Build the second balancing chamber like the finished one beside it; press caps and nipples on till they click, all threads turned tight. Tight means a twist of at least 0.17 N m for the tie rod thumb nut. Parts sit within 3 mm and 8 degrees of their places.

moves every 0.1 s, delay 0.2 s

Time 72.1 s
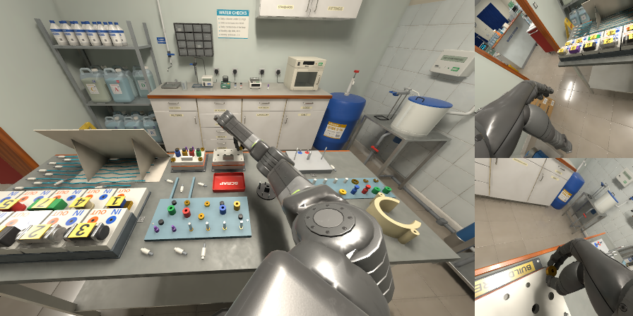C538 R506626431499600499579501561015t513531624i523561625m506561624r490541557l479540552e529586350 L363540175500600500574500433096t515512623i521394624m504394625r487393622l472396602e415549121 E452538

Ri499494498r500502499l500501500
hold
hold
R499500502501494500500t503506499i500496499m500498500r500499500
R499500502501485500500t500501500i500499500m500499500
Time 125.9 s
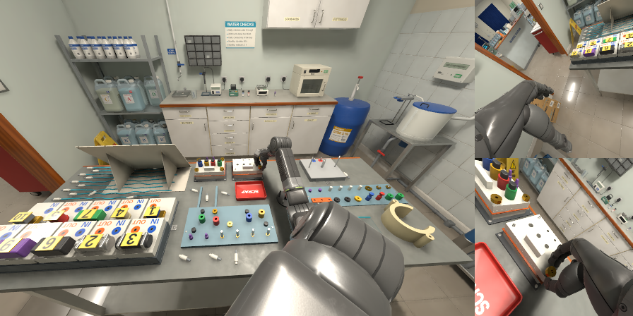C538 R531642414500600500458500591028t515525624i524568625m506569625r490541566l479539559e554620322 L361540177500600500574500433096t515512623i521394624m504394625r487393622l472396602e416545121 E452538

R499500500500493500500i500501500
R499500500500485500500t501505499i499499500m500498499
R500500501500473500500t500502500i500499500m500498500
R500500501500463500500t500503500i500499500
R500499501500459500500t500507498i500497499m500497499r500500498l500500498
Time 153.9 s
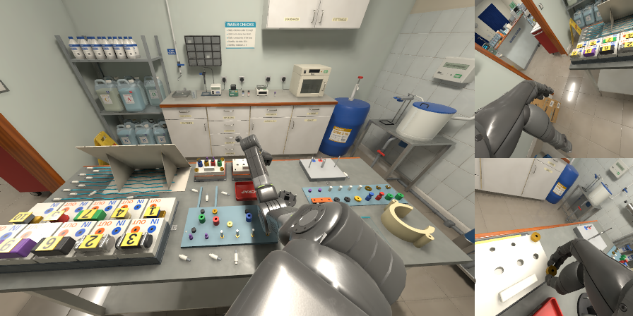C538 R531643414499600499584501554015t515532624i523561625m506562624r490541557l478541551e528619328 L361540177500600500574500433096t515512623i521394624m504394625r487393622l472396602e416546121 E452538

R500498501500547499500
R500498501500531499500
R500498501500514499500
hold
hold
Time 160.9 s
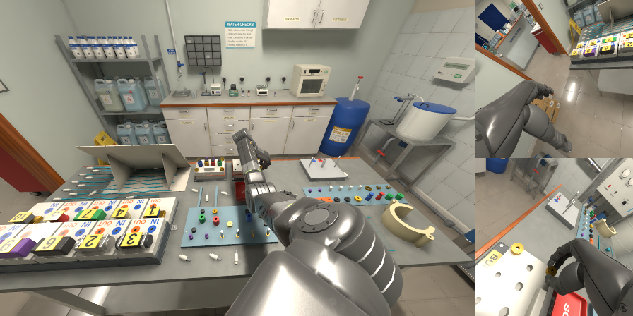C538 R532643414499600500600501498015t515532624i523561625m506562625r490541557l478540552e518607337 L361540177500600500574500433096t515512623i521394624m504394625r487393622l472396602e416546121 E452538

Rt501512497m500493497r499501499l500501499
hold
hold
Rt501506498i500497499m500496498
Rt500500499i500499500m499500500r501500500l500499500
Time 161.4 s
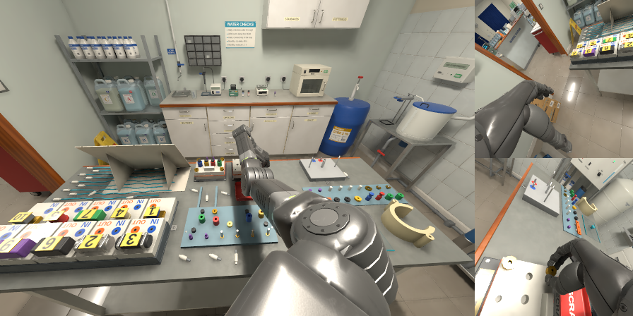C538 R531643414500600500596500472015t515532624i523561625m506562625r489542556l478542551e516598343 L361540177500600500574500433096t515512623i521394624m504394625r487393622l472396602e416546121 E452538

Rt500499500i500501500m500501500
Rt500498500i500502500m500501500
Rt500498500i500502500m500502500
R500500500t500497500i500502500m500502500
Ri499503500m500503500
hold
Rt500499500i500502500r499499502l501500501
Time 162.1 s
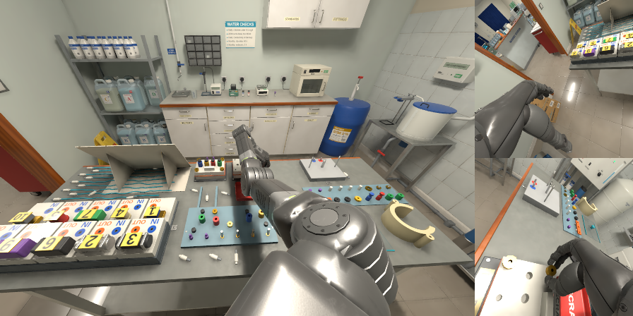C538 R531643414500600500596500472021t515529624i524564626m505565625r491542556l477541551e516598343 L361540177500600500574500433096t515512623i521394624m504394625r487393622l472396602e416546121 E452538

Rt500499500r500497503l501499503
Ri501501500m501500500r500498506l501498504
R501498500r500499504l501499505
R501494500t500496501i500503500m501503500r500500503
R500487500m500503500r500500502l500500502
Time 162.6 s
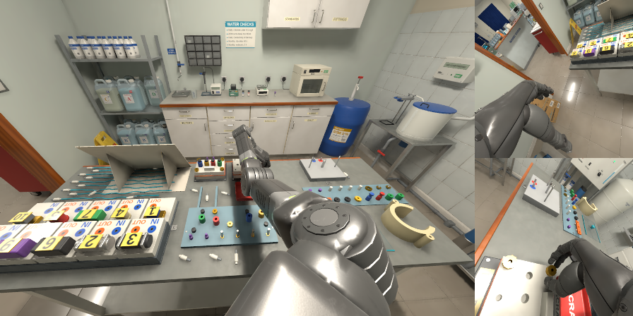C538 R531643414500600500596500472026t515527624i524567626m506568625r490540560l478540554e516598343 L361540177500600500574500433096t515512623i521394624m504394625r487393622l472396602e416546121 E452538

R500487501500489500500t500497500r500500502l500500502
R500492501500470500500r500500502
R500498500499455500500r500500502l500500502e521545472
R500500499500447500500r500500502
R501500500500444500500
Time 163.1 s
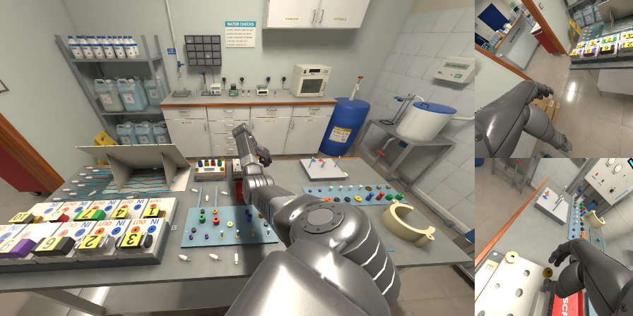C538 R531638414500600500600500499032t515523624i523570626m506570625r490540564l478539558e517604339 L361540177500600500574500433096t515512623i521394624m504394625r487393622l472396602e416546121 E452538

R501500500500442500500
R501499501500443500500r500500501e545519477
R500499500500443500500
R500499501500442501500
R501499501500443501500
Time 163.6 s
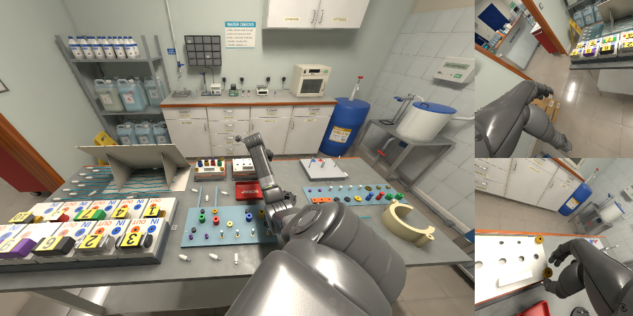C538 R531639414500600499553500585032t515523624i523570626m506571625r490540566l478539559e536621325 L361540177500600500574500433096t515512623i521394624m504394625r487393622l472396602e416546121 E452538

R501499501500443501500
R501500501500443501500
R500496501500449501500
R497486497500469501500
R494481490500485501500
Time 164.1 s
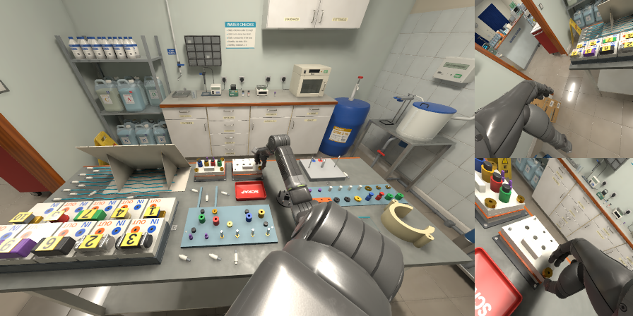C538 R531639414501600500455501589032t515523624i523570626m506571625r490540566l478539559e557619322 L361540177500600500574500433096t515512623i521394624m504394625r487393622l472396602e416546121 E452538

R488485478500487501500
R484493469499483501500
R481498465499482500500
R481499464499481500500
R480500463499480500500
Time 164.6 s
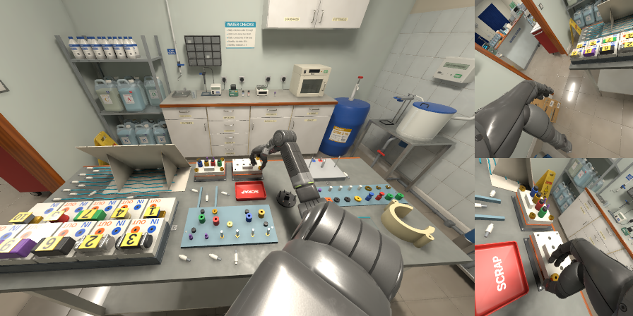C538 R526632403500600500427500568032t515523624i523570626m506571625r490540566l478539559e563616323 L361540177500600500574500433096t515512623i521394624m504394625r487393622l472396602e416546121 E452538

R481500464499481501500
R481500464499481500500
R480501463499481500500e499508490
R480500463500480500500
R480500464499481500500
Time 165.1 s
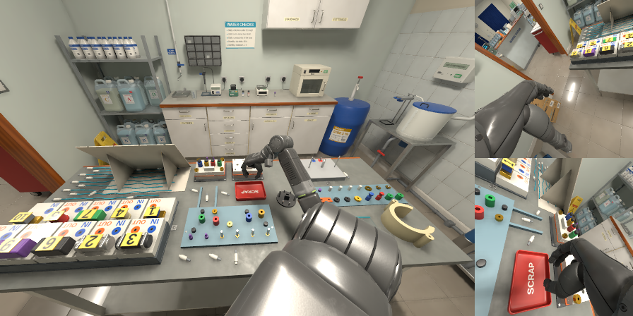C538 R516632384500600500408500538032t515523624i523570626m506571625r490540566l478539559e565620316 L361540177500600500574500433096t515512623i521394624m504394625r487393622l472396602e416546121 E452538

R480500464499481500500
R481500464499481500500
R481500464499480501500e510496497
R480500463499480501500e511494499
R481500464500481500500e505498500
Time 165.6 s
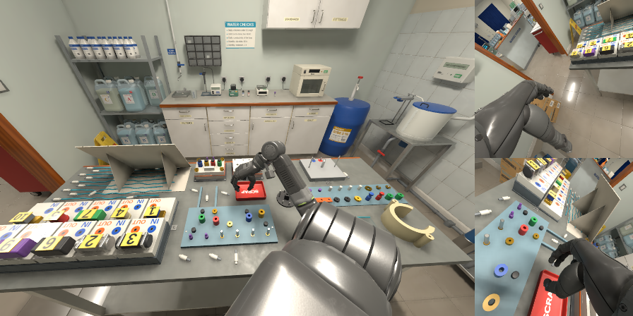C538 R505632364500600500400500504032t515523624i523570626m506571625r490540566l478539559e566622312 L361540177500600500574500433096t515512623i521394624m504394625r487393622l472396602e416546121 E452538

R481501465500481500500e501499501
R482503468499481500500e506493505
R484508470499482500500e506493505
R486518474499485500500
R489525480499490501500
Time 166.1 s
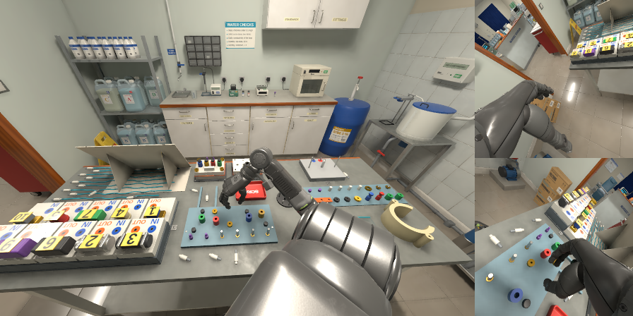C538 R496633345500600501405500469032t515523624i523570626m506571625r490540566l478539559e569620313 L361540177500600500574500433096t515512623i521394624m504394625r487393622l472396602e416546121 E452538

R494526489500495501500
R497523496
R499513500
hold
hold
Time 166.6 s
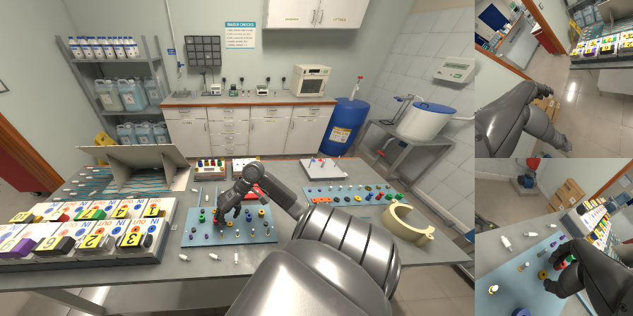C538 R492645338500600500410500457032t515523624i523570626m506571625r490540566l478539559e570622309 L361540177500600500574500433096t515512623i521394624m504394625r487393622l472396602e416546121 E452538

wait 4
R500500502
hold
hold
hold
R500509501
R500518501499500499500t500502500i500497500m500497500
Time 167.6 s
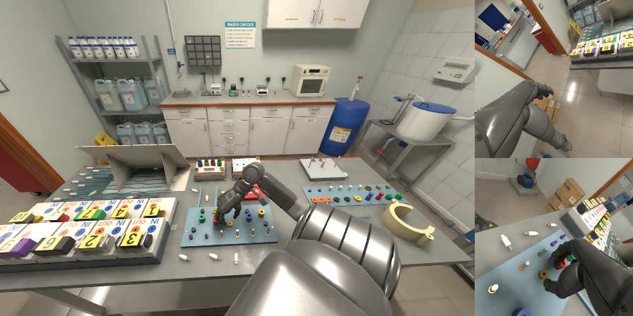C538 R492645338500600500410500457032t515523624i523570626m506571625r490540566l478539559e570622309 L361540177500600500574500433096t515512623i521394624m504394625r487393622l472396602e416546121 E452538

R500522501t500508500i500491500m500491500
R500519501t500511500i500488500m500488500
R500511501t500510500i500494500m500494500
R500504501t500499500m500497499
Rt501503499i500497499r500500499
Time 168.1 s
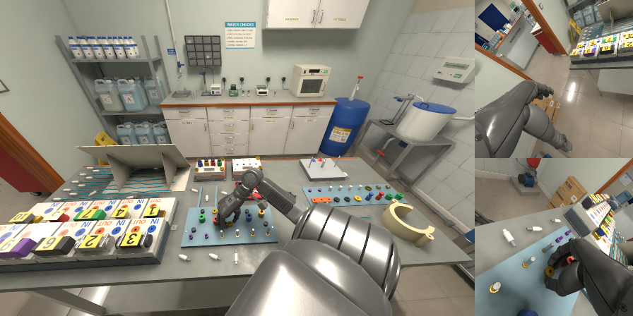C538 R492653338501600500410500457018t515530624i524563626m506563626r490540566l478539559e570623306 L361540177500600500574500433096t515512623i521394624m504394625r487393622l472396602e416546121 E452538

Rt501507497i499495498m500496498r500500497l501500498
Rm500497499
Rt501509498i499495499m500496499r500500497l501501497
Rr500500497
R500492501r500500497l500500498
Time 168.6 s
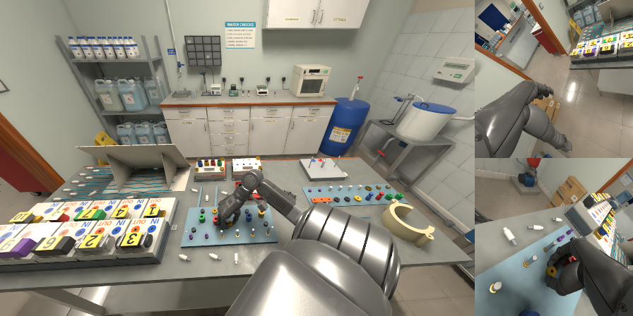C538 R492654338501600500410500457015t515530624i524561625m506561625r490540564l479539557e570623306 L361540177500600500574500433096t515512623i521394624m504394625r487393622l472396602e416546121 E452538

R500478501r500500497l500500498
R500463506e497494514
R501454513500501500500i499495498r500500497l500501498
R501458525500504500500
R502471540500508500500
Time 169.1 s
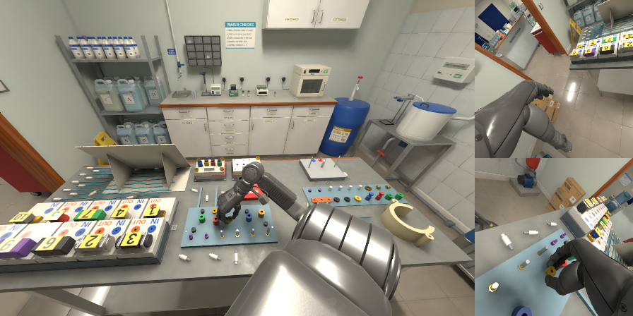C538 R492643339500600500409500457015t515531624i524561626m506561625r491540560l479540554e570622309 L361540177500600500574500433096t515512623i521394624m504394625r487393622l472396602e416546121 E452538

R503485551500511500500r499501499l500501498
R504494557500512500500
R504499557500512500500
R503500557500512500500r500501499
R503500557500511500500
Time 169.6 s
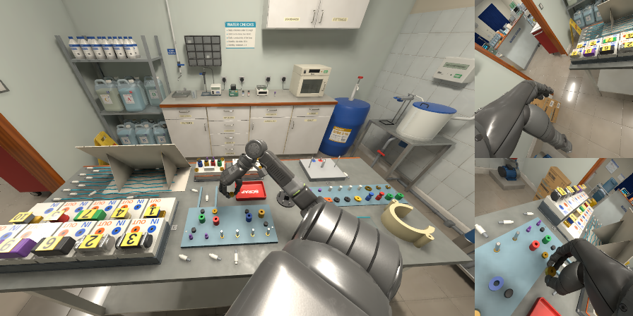C538 R494632362500600500404500473015t515531624i524560626m506561625r490540557l478542552e566615322 L361540177500600500574500433096t515512623i521394624m504394625r487393622l472396602e416546121 E452538

R503500557501511500500
R503500556501511500500r500502499
R504500557501512500500
R503501556501512500500
R503503554501511500500
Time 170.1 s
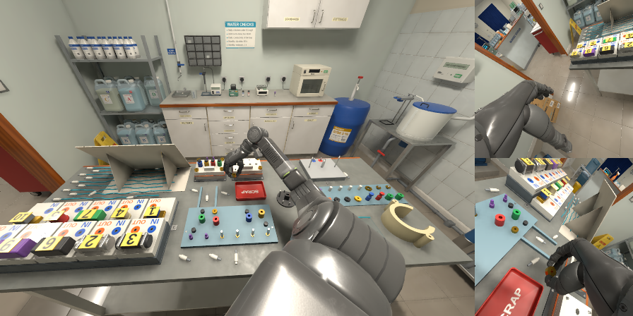C538 R496632391500600499400500493015t515531624i524560626m506561625r490542556l478542551e558608333 L361540177500600500574500433096t515512623i521394624m504394625r487393622l472396602e416546121 E452538

R502509543501509499500
R501517527501505499500
R500517511
R500509503
R500502501
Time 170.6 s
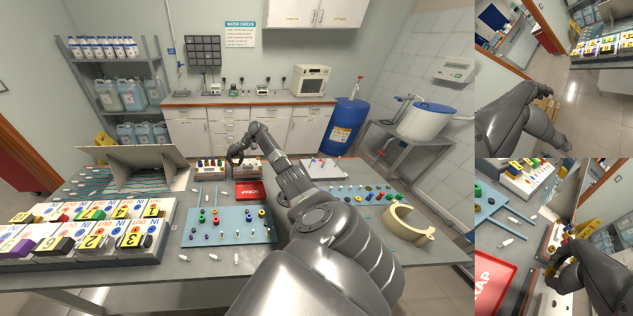C538 R498637412500600499400500508015t515531624i524560626m506561625r490543556l478542551e547599342 L361540177500600500574500433096t515512623i521394624m504394625r487393622l472396602e416546121 E452538

hold
hold
R499503499t501510497i499494498m500495498
R499506499t501514496i499493498m500494498
R499506499i499492498
R500504500
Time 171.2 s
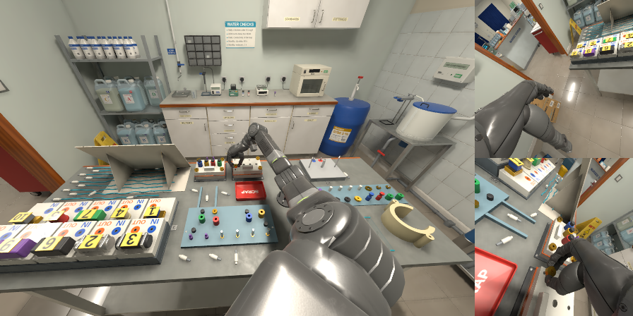C538 R498639412500600500400500508015t515531624i524560625m506561625r490543556l478542551e546599342 L361540177500600500574500433096t515512623i521394624m504394625r487393622l472396602e416546121 E452538

R500503500m499493497
R500504500
hold
hold
hold
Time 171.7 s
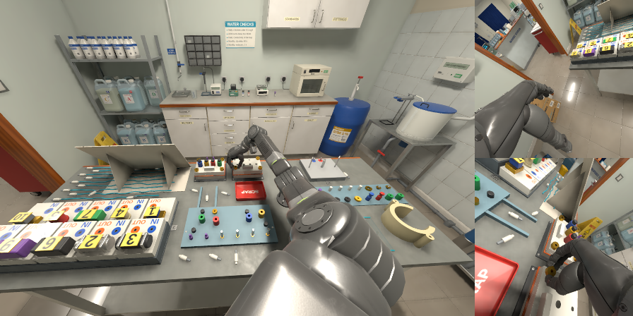C538 R498641412500600500400500508014t515531624i524560626m506560625r490543556l478542551e546600342 L361540177500600500574500433096t515512623i521394624m504394625r487393622l472396602e416546121 E452538

R499501501500507500500t501507498i499496499m500497499
R499502501500516500500t500501500i500500501m500499500
R499502501500531500500t500501500i500501500m500501500e515522481
R500502501500544500500t500501500i500500499
R500502500500551500500i500499499
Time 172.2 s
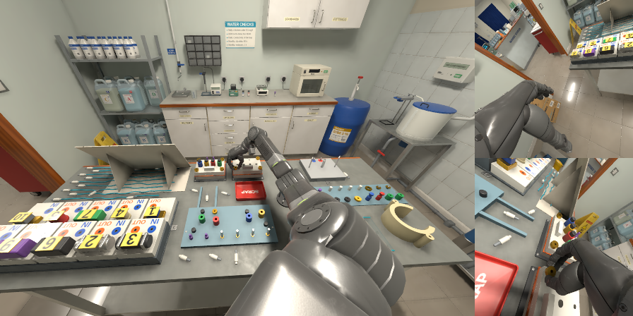C538 R497642412500600500402500518015t515530624i525560626m506560625r490543556l478542551e548602340 L361540177500600500574500433096t515512623i521394624m504394625r487393622l472396602e416546121 E452538

R499501500501552500500m500499500e502524478
R499500500501552500500
R499500500500553500500t501503499
R499500501500553500500i499499500m500498499
R499500501500552499500t502503499
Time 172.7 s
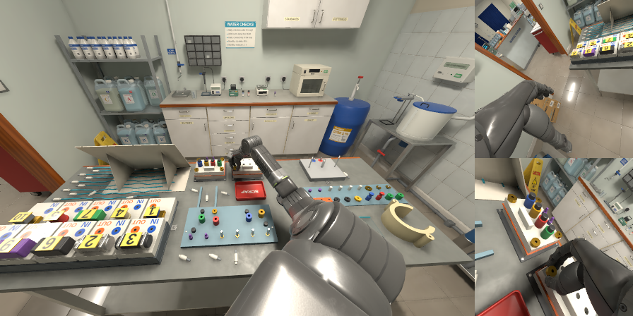C538 R497642412500600500450500587017t514529625i525560626m506561626r490543556l478542551e551615329 L361540177500600500574500433096t515512623i521394624m504394625r487393622l472396602e416546121 E452538

R499499501500552499500m500498499
R500499501500553499500
R500500501500552499500m500497499
R499499500500552499500t502504499
R499499500499553499500
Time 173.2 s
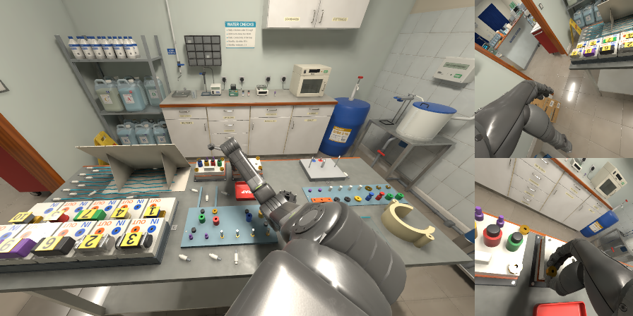C538 R497642412499600500541500591016t515529624i524560626m506561625r490543556l478542551e531619328 L361540177500600500574500433096t515512623i521394624m504394625r487393622l472396602e416546121 E452538

R499499500499551499500t502505499i500498499
R499499500499545499500
R499499500500539500500
R500499500500531500500t502501500i500502500m500500499
R500499501499507500500t502498500i499504500m500503499
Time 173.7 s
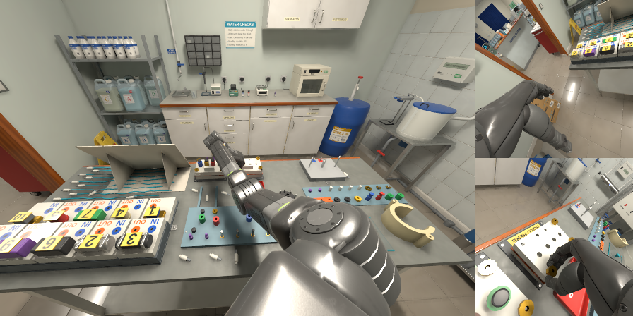C538 R498643412500600500597500525016t515530624i525561626m506561626r490543556l478542551e508605336 L361540177500600500574500433096t515512623i521394624m504394625r487393622l472396602e416546121 E452538

R500499501499482500500t502497500i499504500m500503499
R500499500499469500500t501497500i500503500m500502499
R500500499500460500500t499498500m500501499
R501500500500451500500e542539481
R501500501500444500500m500501500
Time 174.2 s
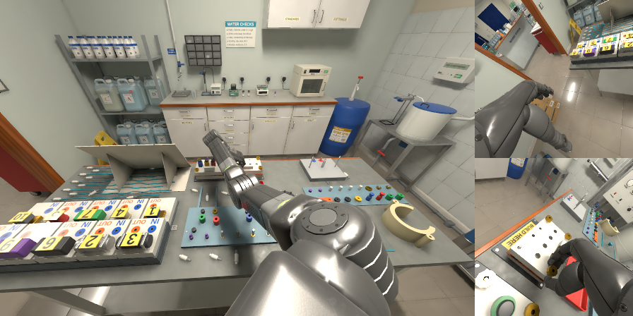C538 R497642412500600500597500523022t517528624i524565626m505564625r490543556l478542551e507604336 L361540177500600500574500433096t515512623i521394624m504394625r487393622l472396602e416546121 E452538

R501500501500443500500t499500500m500501501
R501500500500442500500i500502500r500499502l500500502
R501499500499442501500i499501500r500498506l501498505
R501499501499442501500m501500500r500499505l500499503e552496500
R501499502500443501500r500499503l501498505
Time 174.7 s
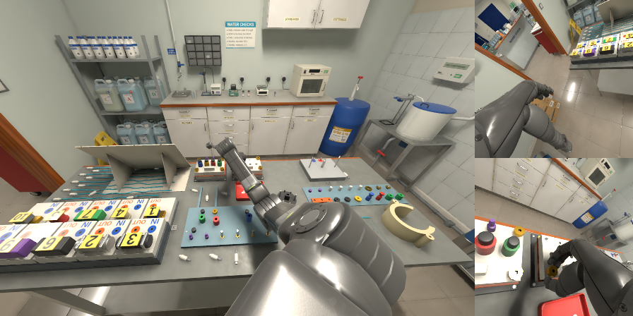C538 R497643412501600500536500593024t515527624i525566626m506566625r490543556l478542551e531619327 L361540177500600500574500433096t515512623i521394624m504394625r487393622l472396602e416546121 E452538

R500499502500442501500r500498503l500499504
R500499502499442501500r500498503
R501499502499443501500r500499503
R501498502499445502500l501500501e495475523
R500498502499446502500t500504500i500494499m500496500r500501502
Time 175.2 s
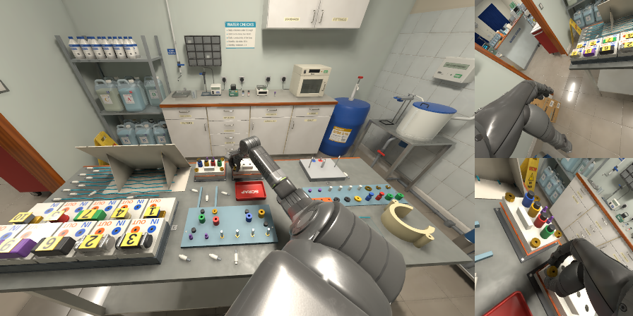C538 R497643412502600500437501578024t515527624i524567626m506566625r490539563l478539558e552613331 L361540177500600500574500433096t515512623i521394624m504394625r487393622l472396602e416546121 E452538

R499499502499449502500
R500499502500460501500t500504500m500496500
R499499501501494500500t500503499i500500499m500501500
R500499500500528500500t500507498i499498499m500499499r500501498l500500498
R501499499500547500500t501513496i499496499m499497498r500500497
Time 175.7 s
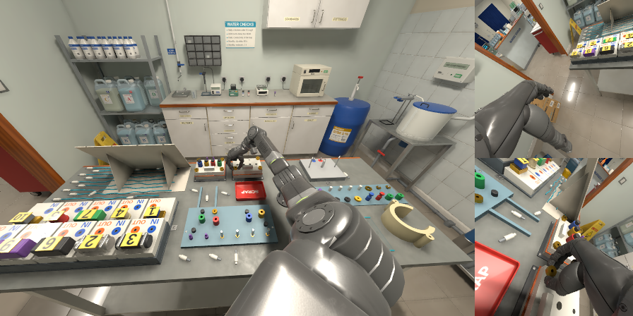C538 R497643412500600500400500499018t516529624i524562625m506562625r490540566l479539559e543598344 L361540177500600500574500433096t515512623i521394624m504394625r487393622l472396602e416546121 E452538

R500498499500553500500t502513496l500500497e519533471
R498499499501555500500t503512497i499493499m500496499r500500497e501535471 Le502498499
R498499500501558500500i499492498r500500497l501501498
R498498500501559500500r500500497l501501498
R498499501501558500500r500500497l500501498
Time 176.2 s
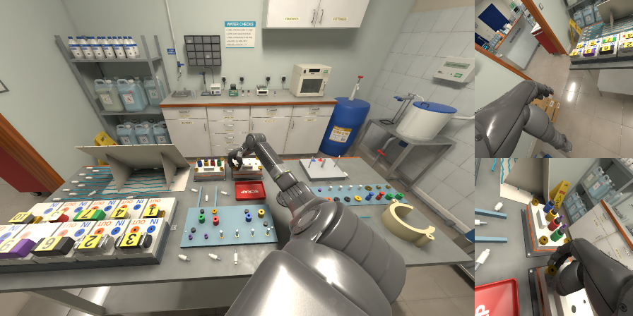C538 R497643412501600499425501566015t513532623i523562625m506561624r490540563l479539557e551612332 L361540177500600500574500433096t515512623i521394624m504394625r487393622l472396602e416545121 E452538

R498499501501559500500l500500498
R498499501500559500500t504512497r500501497l500500498
R498499501500559499500
R498499501500558499500t505512497l500501498
R498498502500558499500
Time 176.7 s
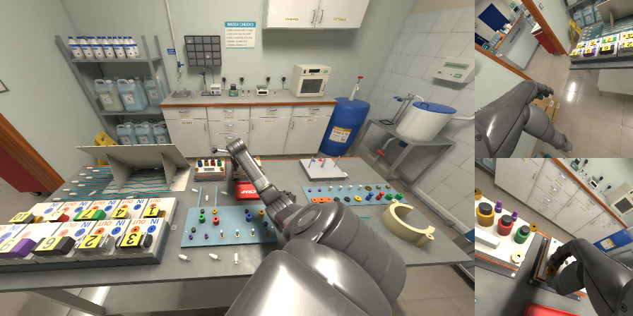C538 R498643412499600500520501598015t513531624i523561625m506561624r491540559l479540553e535620327 L361540177500600500574500433096t515512623i521394624m504394625r487393622l472396602e416545121 E452538

R498498502500559499500r499501499
R498498502500552499500
R498498502500543499500
R499498502500537499500r500502499
R499498502500531499500
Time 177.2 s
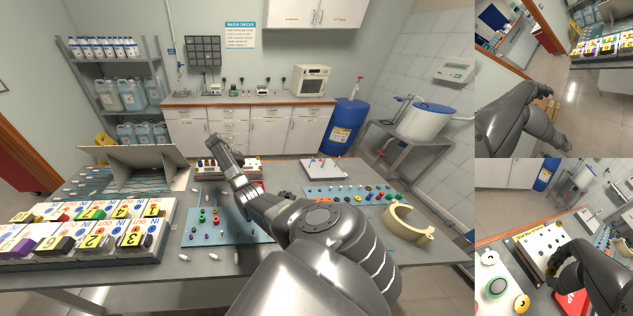C538 R498643412499600500594501535015t513531624i523561625m506561624r490542557l478541551e509608334 L361540177500600500574500433096t515512623i521394624m504394625r487393622l472396602e417545121 E452538

R499498502500518500500
hold
hold
R500499502500493500500t505510497
R500499502500485500500t502504499i499497499m500498499
